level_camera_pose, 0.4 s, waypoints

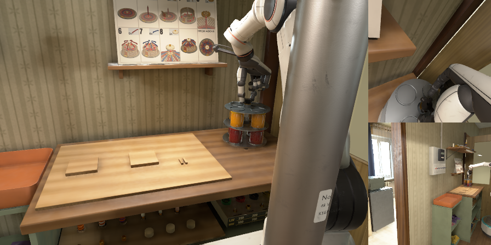R 276 243 1052, -1 100 1, 73 0 68, 32, tips 22 30 176, 21 104 178, 9 61 105, -14 58 90, -30 56 84. Base. Camera 443, 0 32 95, 100 -1 0
R569561513499600501573500568032t500500500i500500500m500500500r500500500l500500500 B500500500

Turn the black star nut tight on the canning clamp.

R569560513499600501573500568030t500501500i500498501r500499504l501500501
